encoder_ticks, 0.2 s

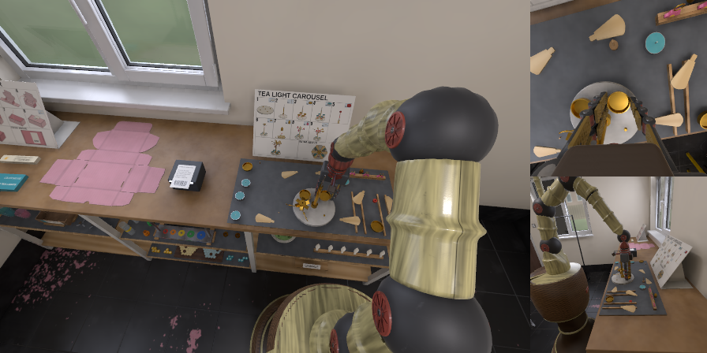R joints 5 10 37 99 0 33 11, 527 -39 56, 1 0 -100, -26 -96 0, 44. Torso joints 185. Base. Camera 49 193 865, 57 1 -82, 2 -100 0
2101,2158,2474,3179,2049,2421,2168,44,185,0,0,2048

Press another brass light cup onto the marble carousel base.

2100,2162,2477,3178,2049,2415,2168,35,185,0,0,2048
